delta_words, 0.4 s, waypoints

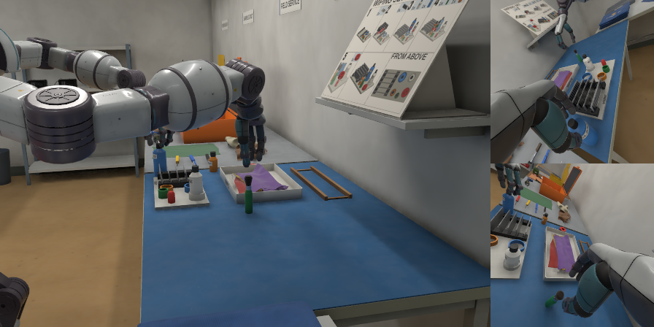R 9 291 1217, 0 100 1, 31 -1 95, 49, tips 21 23 153, 30 93 155, 6 93 154. L -332 324 1624, 5 100 0, -83 4 55, 44, tips 21 -26 153, 30 -90 154, 6 -90 154. Base. Camera 455, 0 25 97, 100 2 0

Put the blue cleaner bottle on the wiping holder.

R right 0 close 1t500500500i500500500m500500500 L left 1 down 11 away 1 tipaway 0 open 1t500500500i500500500m500501500 B500500500
